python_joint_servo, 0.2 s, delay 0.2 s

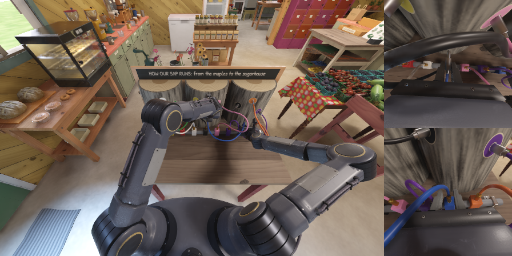R joints 55 57 42 103 3 -30 115, 625 -351 106, 88 -1 -48, 0 -100 1, 26. L joints -36 65 -5 64 -42 43 57, 632 -103 177, 50 0 -87, -1 -100 0, 14. Torso joints 563. Base. Head 0 50. Camera 50 -3 772, 64 0 -77, 0 -100 0
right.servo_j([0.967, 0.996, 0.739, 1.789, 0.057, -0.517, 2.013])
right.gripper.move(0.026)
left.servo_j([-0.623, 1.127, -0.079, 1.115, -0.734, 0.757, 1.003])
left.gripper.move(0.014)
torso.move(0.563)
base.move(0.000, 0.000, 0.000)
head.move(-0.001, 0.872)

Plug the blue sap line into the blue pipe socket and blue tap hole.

right.servo_j([1.090, 1.053, 0.813, 1.896, -0.157, -0.686, 2.058])
right.gripper.move(0.021)
left.servo_j([-0.580, 1.180, -0.054, 0.992, -0.714, 0.800, 0.927])
left.gripper.move(0.000)
torso.move(0.561)
